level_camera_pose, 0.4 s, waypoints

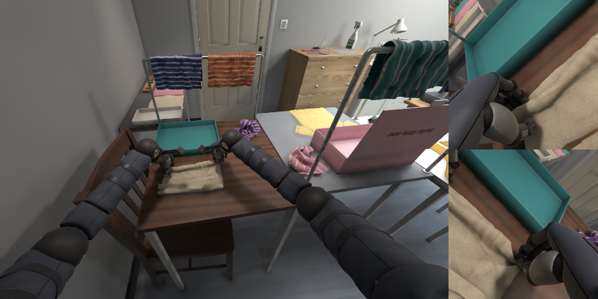R -30 545 572, -1 100 2, -38 -2 92, 0, tips 15 50 120, 21 58 125, 3 54 124, -12 50 122, -28 53 109. L -241 563 537, 0 100 -5, 5 -5 -100, 26, tips 16 -31 123, 21 -69 125, 4 -75 125, -13 -72 121, -28 -74 110. Base. Head -9 40. Camera 1358, 0 64 77, 100 0 0
R492636393499600502462498592000t500500500i500500500m500500500r500500500l500500500 L440641384500600495505495400026t500500500i500500500m500500500r500500500l500500500 B500500500 E500500

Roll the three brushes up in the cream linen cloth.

Rt506527482i499477490m501491495 L440641386500600495505495400028t499506502i500501501m500506501r500504500l500504500
